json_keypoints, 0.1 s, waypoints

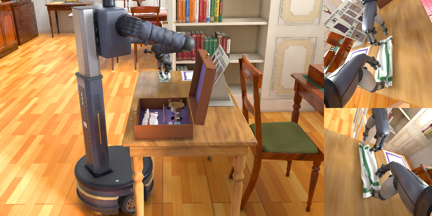R 452 27 47, 0 0 -100, 94 35 0, 45, tips 15 17 124, 24 77 125, 7 77 125, -10 40 66, -21 39 59. L 541 169 49, 1 -1 -100, 8 100 -1, 44, tips 15 -17 124, 24 -76 126, 6 -76 125, -10 -40 66, -21 -39 60. Base. Camera -873 -1816 742, 53 75 -39, 81 -58 -2
{"right": {"points": [451.4, 27.5, 167.0, 421.3, 16.0, 47.0, 482.5, 38.5, 47.1], "thumb": [15.4, 16.7, 124.5], "index": [23.7, 77.1, 125.2], "middle": [6.7, 76.7, 125.1], "ring": [-9.7, 40.1, 66.2], "little": [-21.4, 39.1, 59.4]}, "left": {"points": [540.5, 169.9, 168.9, 544.1, 201.1, 48.7, 538.8, 137.1, 49.1], "thumb": [14.9, -17.1, 124.2], "index": [23.6, -76.3, 125.6], "middle": [6.2, -76.4, 125.4], "ring": [-9.9, -39.9, 65.9], "little": [-21.4, -38.8, 59.7]}, "base": [0.0, 0.0, 0.000]}

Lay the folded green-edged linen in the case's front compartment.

{"right": {"points": [454.8, 24.8, 166.0, 426.3, 10.0, 46.0, 483.2, 41.2, 46.1], "thumb": [15.4, 16.5, 124.5], "index": [23.7, 77.3, 125.1], "middle": [6.6, 76.8, 125.0], "ring": [-9.7, 40.1, 65.6], "little": [-20.9, 39.2, 58.3]}, "left": {"points": [541.1, 166.2, 167.5, 548.4, 196.9, 47.3, 534.3, 134.5, 47.6], "thumb": [15.0, -16.9, 124.2], "index": [23.6, -76.4, 125.5], "middle": [6.2, -76.5, 125.4], "little": [-21.2, -39.0, 59.9]}}
